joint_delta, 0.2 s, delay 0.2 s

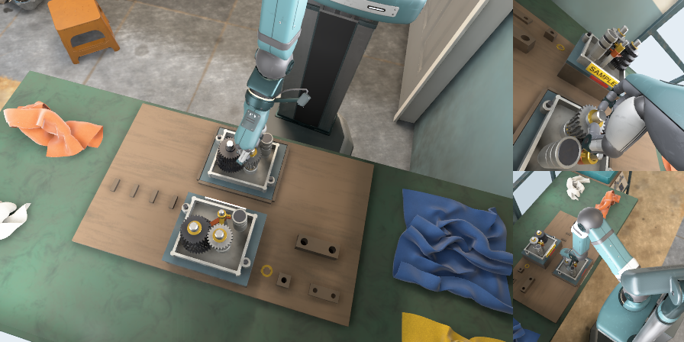R joints 9 44 128 -30 0, 517 -54 126, 0 0 -100, 99 -15 0, 13, tips 17 27 107, 17 65 108, 7 45 63. Torso joints 781. Base. Camera 864 81 858, -38 -13 -92, -38 93 3

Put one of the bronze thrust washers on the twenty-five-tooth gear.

R500500500500500501t500499500i500501500m500500500 B500500500
